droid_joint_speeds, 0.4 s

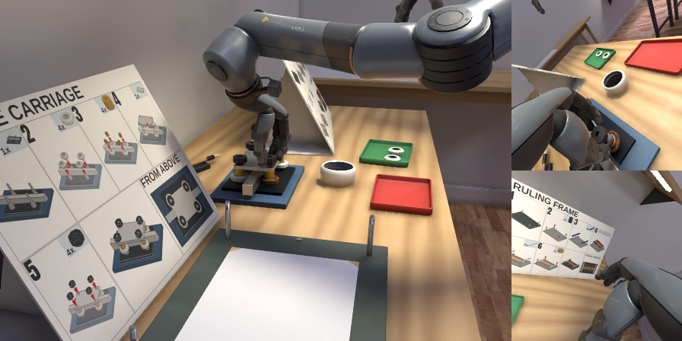R joints 38 53 -33 133 41 -98 62, 528 -145 293, 0 0 -100, 100 0 0, 96, tips 17 -13 122, 29 106 123, 6 107 125, -18 107 121. L joints 22 58 -13 76 95 -86 -81, 535 416 83, 1 1 -100, -14 99 1, 30, tips 17 -23 124, 25 -68 124, 6 -71 124, -13 -41 67. Torso joints 703. Camera -94 1139 395, 64 -69 -34, -74 -68 0

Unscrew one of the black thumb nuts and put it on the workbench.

[0.00, 0.00, 0.00, 0.01, 0.00, -0.01, 0.01, 0.00, 0.000, 0.000, 0.000, 0.000, 0.000, 0.000, 0.000, 0.000, 0.000, 0.000, 0.000, 0.000, 0.45, -0.15, -0.28, -0.48, -0.06, -0.57, -0.85, 0.67, 0.000, 0.000, 0.000, 0.001, -0.006, 0.001, 0.000, 0.000, 0.000, 0.000, 0.000, 0.000, 0.000]
